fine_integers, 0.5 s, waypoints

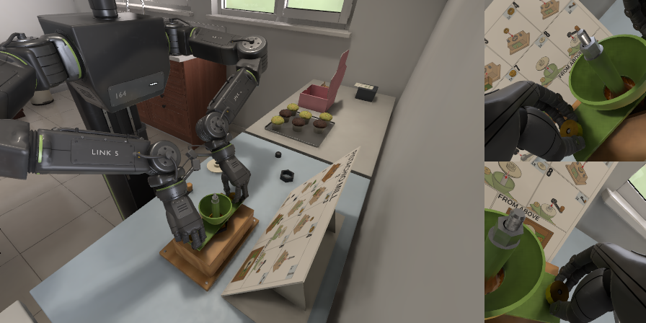R 519 -203 118, 0 0 -100, 94 -33 0, 18, tips 10 22 104, 20 53 105, 5 52 105, -9 36 47, -18 35 43. L 518 -41 117, 0 0 -100, -99 15 0, 17, tips 16 -23 104, 23 -51 105, 6 -54 105, -8 -34 50, -18 -34 45. Base. Camera 771 -409 591, -42 67 -62, 83 56 4
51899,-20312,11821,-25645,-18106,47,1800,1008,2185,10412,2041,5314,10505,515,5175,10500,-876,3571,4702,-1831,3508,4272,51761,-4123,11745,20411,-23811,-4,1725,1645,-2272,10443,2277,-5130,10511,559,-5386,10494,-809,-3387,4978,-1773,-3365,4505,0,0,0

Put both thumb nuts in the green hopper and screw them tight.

52015,-20038,11849,-25678,-18048,21,249,2650,5274,9012,1721,3634,9813,466,4036,9976,-895,3590,4688,-1795,3509,4259,51995,-4001,11794,15601,-27279,41,189,1596,-5891,8638,1735,-3406,9761,447,-3781,9678,-807,-3487,4747,-1776,-3471,4284,-1,-2,2
